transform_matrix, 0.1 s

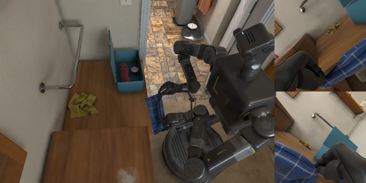R 312 -235 51, 72 -12 -68, 67 -12 73, 0, tips 9 47 123, 21 51 126, 4 52 127, -12 47 122, -28 49 109. L 348 -23 53, 37 -6 -93, -91 16 -37, 0, tips 14 -39 125, 17 -53 126, 2 -48 126, -13 -47 121, -28 -49 109. Base. Camera 650 415 1021, -15 -58 -80, -98 21 3
right matrix: 0.167 0.674 0.720 0.312 0.986 -0.118 -0.119 -0.235 0.005 0.729 -0.684 0.051; gripper: 0.000; thumb: 0.009 0.047 0.123; index: 0.021 0.051 0.126; middle: 0.004 0.052 0.127; ring: -0.012 0.047 0.122; little: -0.028 0.049 0.109
left matrix: -0.167 -0.914 0.370 0.348 -0.986 0.156 -0.059 -0.023 -0.004 -0.374 -0.927 0.053; gripper: 0.000; thumb: 0.014 -0.039 0.125; index: 0.017 -0.053 0.126; middle: 0.002 -0.048 0.126; ring: -0.013 -0.047 0.121; little: -0.028 -0.049 0.109
base: 0.000 0.000 0.000

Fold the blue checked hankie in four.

right matrix: 0.167 0.673 0.720 0.310 0.986 -0.117 -0.119 -0.235 0.004 0.730 -0.684 0.052; thumb: 0.018 0.070 0.112; index: 0.020 0.036 0.119; middle: 0.005 0.041 0.121; ring: -0.012 0.048 0.122; little: -0.027 0.049 0.109
left matrix: -0.168 -0.914 0.370 0.345 -0.986 0.157 -0.060 -0.023 -0.003 -0.375 -0.927 0.054; thumb: 0.018 -0.067 0.112; index: 0.019 -0.037 0.119; middle: 0.004 -0.040 0.121
